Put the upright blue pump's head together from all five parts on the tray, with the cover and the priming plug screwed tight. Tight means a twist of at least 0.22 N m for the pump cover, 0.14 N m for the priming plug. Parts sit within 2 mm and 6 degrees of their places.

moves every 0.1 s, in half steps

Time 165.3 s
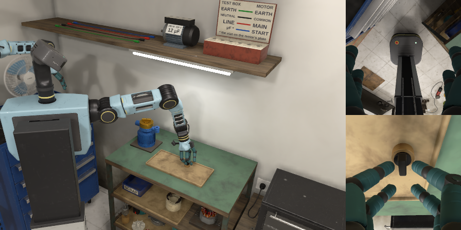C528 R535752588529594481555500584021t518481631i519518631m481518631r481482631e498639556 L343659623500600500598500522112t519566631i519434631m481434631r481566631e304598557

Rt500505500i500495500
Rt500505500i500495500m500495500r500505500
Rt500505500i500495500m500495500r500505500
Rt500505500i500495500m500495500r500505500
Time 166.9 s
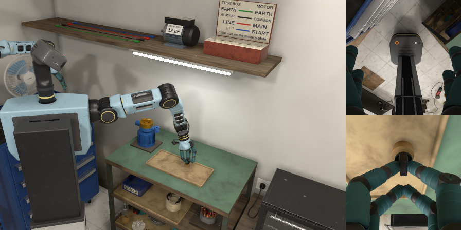C528 R535749588529594481554500584004t519490631i519511631m481505630r481495630e498638556 L343659623500600500598500522112t519566631i519434631m481434631r481566631e304598557

R488436509502494501500
R475428518500476500500
R465428528500452500500
R455432536500420500500
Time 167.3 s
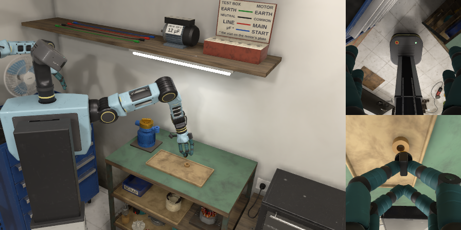C528 R532740591531594485544499590004t519490631i519511631m481505630r481495630e496629553 L343659623500600500598500522112t519566631i519434631m481434631r481566631e304598557

R446434542499394502500
R443436545499376502500e473432475
R440438546500370500500e473436472
R442438547500366500500
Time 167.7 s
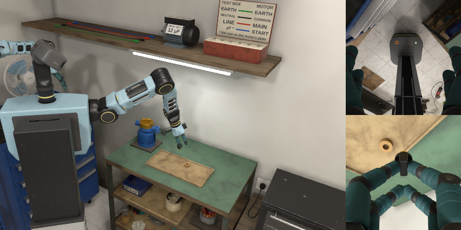C528 R523728600533594509473500596004t519491631i519511631m481505630r481495630e492618549 L343659623500600500598500522112t519566631i519434631m481434631r481566631e304598557

R441438548502366501500
R442440549502364501500
R444440550502366501500
R442444554502364501500
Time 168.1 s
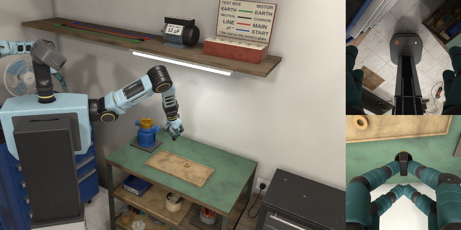C528 R514720607520594527420500559004t519491631i519511631m481505630r481495630e490612541 L342659623500600500598500522112t519566631i519434631m481434631r481566631e304598557

R440450557502364501500
R435458561502364501500
R433466565502364501500
R429474567502362501500
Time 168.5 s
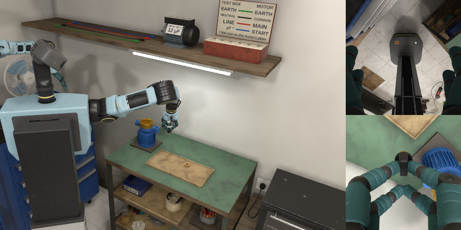C528 R503712619493594533402500479004t519491631i519511631m481505630r481495630e495624532 L343659623500600500598500522112t519566631i519434631m481434631r481566631e304598557

R428482569502362501500
R429490567502366501500i501477487
R431496564502374501500i501477487
R437502558502394501500i501477488
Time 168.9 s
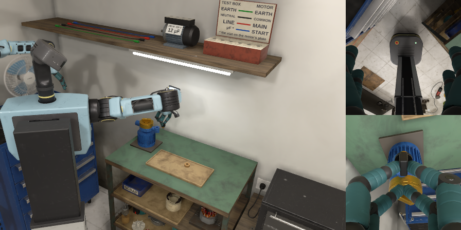C528 R491711630472594519442499418004t519490631i519511631m481505630r481495630e500638543 L343659623500600500598500522112t519566631i519434631m481434631r481566631e304598557

R444506550502420501500i501477488
R451508543503450499500i501477488
R458506535i502477488
R470504522i502477488
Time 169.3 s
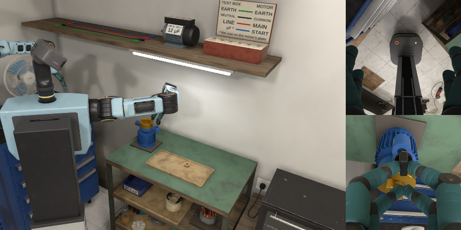C528 R484712637467594511468500405004t519490631i519511631m481505630r481495630e500646555 L343659623500600500598500522112t519566631i519434631m481434631r481566631e304598557

Ri502477488
Ri502477488
Ri502477488
Ri502477488
Ri502477488
R498500496i502477488
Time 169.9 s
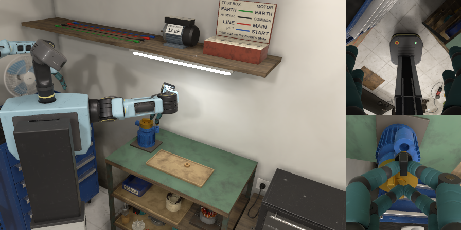C528 R483712638468594511468500405004t519490631i519511631m481505630r481495630e499647556 L343659623500600500598500522112t519566631i519434631m481434631r481566631e304598557

R498504496i502477488
R498508496i502477488
R498510496500498500500i502477488
R498510496i502477488
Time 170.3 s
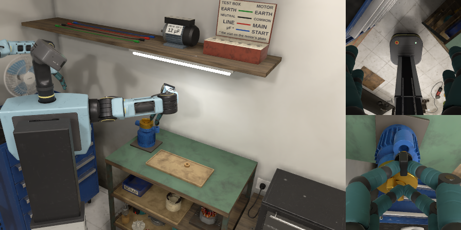C528 R482714638467594511469500405004t519490631i519511631m481505630r481495630e499647556 L343659623500600500598500522112t519566631i519434631m481434631r481566631e304598557

R498510496i502477488
R498510496i502477488
R498512496i502477488
R499512497i502477488
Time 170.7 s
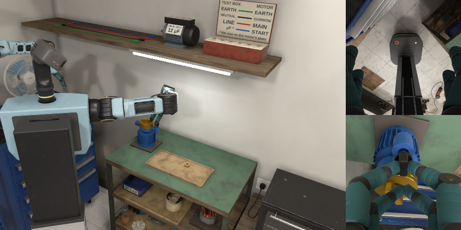C528 R482716638467594511469500405004t519490631i519511631m481505630r481495630e499648557 L343659623500600500598500522112t519566631i519434631m481434631r481566631e304598557

R499512497i502477488
R499510497i502477488
R498510496i502477488
R498508496i502477488
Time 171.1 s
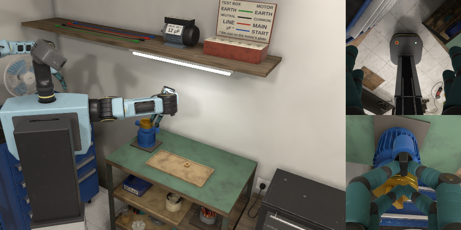C528 R483718638467594511469500405004t519491631i519511631m481505630r481495630e499648557 L343659623500600500598500522112t519566631i519434631m481434631r481566631e304598557

Ri502477488
R498498499i503477488
Ri503477488
Ri503477488
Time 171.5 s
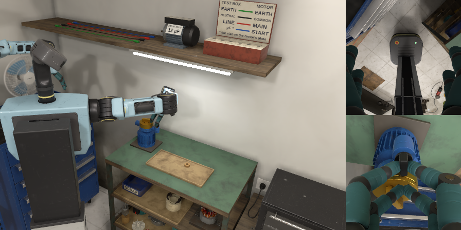C528 R483718638467594511469500405004t519491631i519511631m481505630r481495630e499648557 L343659623500600500598500522112t519566631i519434631m481434631r481566631e304598557

R498498496i503477488
Ri503477488
Ri503477488
R497498498500502500500i503477488
R498498499500522500500i503477488
R499498502500550500500i503477488
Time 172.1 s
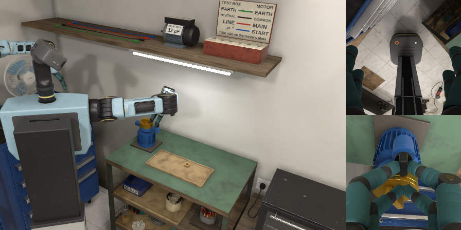C528 R483718638468594511468500405004t519491631i519511631m481505630r481495630e499648557 L343659623500600500598500522112t519566631i519434631m481434631r481566631e304598557

R504498505500588500500i503477488
R506498506500620500500i503477488
R511498504500642500500i503477488
R512498503500652500500i503477488
